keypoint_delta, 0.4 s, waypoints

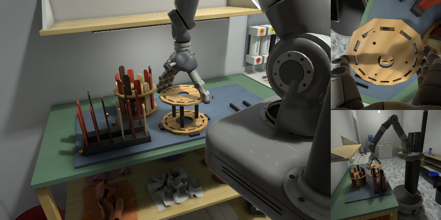R 50 376 857, 0 100 0, -74 0 68, 152, tips 0 -106 167, 30 103 170, 0 104 169, -30 102 170. Base. Camera 521, -3 46 89, 100 6 0

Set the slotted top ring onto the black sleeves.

R501509499499500500501500502t500511506i500495502m500492504r500494503 B500500500
